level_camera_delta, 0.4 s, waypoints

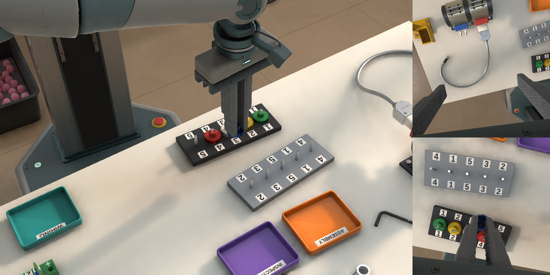R 35 685 670, 1 100 -1, -81 0 -59, 13. L 324 460 810, 0 100 0, -90 0 -43, 128. Camera 769, -2 73 68, 100 3 0

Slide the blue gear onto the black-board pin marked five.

R432512516501500501487 L500501500500500500500
